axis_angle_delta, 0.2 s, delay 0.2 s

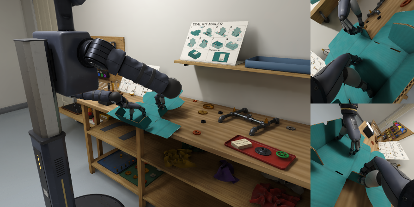R 575 -113 874, 23 5 -97, 3 100 6, 0, tips 14 37 125, 21 50 122, 5 51 121, -13 76 122, -27 77 109. L 474 12 798, 23 1 -97, -92 32 -21, 96, tips 15 11 122, 21 -101 125, 4 -101 124, -12 -102 122, -28 -101 104. Base. Camera -461 -1004 1381, 70 64 -33, 67 -74 -1

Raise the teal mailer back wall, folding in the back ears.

right position: -2.9 0.9 -2.7; rotation: 0.42 -0.78 0.47 7.9; thumb: 0.2 1.5 -0.7; index: -0.1 -0.9 -0.5; middle: 0.0 -0.6 -0.4; ring: 0.0 0.0 0.0; little: 0.0 0.0 0.0
left position: 0.2 0.5 -1.6; rotation: -0.03 1.00 0.05 12.5; gripper: 9.4; thumb: 0.0 -0.4 0.3; index: 0.0 0.0 0.0; middle: 0.0 0.1 0.2; little: 0.0 0.0 0.0
base: 0.0 0.0 0.0
